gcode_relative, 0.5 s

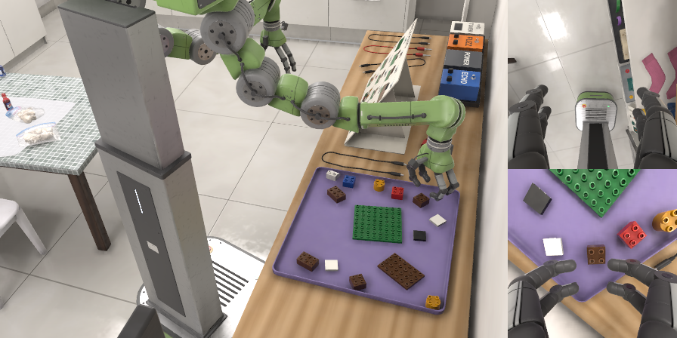R 298 -676 51, -4 1 -100, 38 92 0, 40, tips 18 -28 131, 18 28 131, -18 28 131, -18 -28 131. L 580 51 107, 0 0 -100, 0 -100 0, 126, tips 18 74 147, 18 -74 147, -18 -74 147, -18 74 147. Base. Camera -808 -1023 1068, 58 51 -64, 61 -79 -9

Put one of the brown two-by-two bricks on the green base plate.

T1 G91 G1 X2.4 Y4.4 Z-5.8 A-0.8 B-1.4 C1.1 S39.8
T2 G91 G1 X0.0 Y-0.1 Z0.0
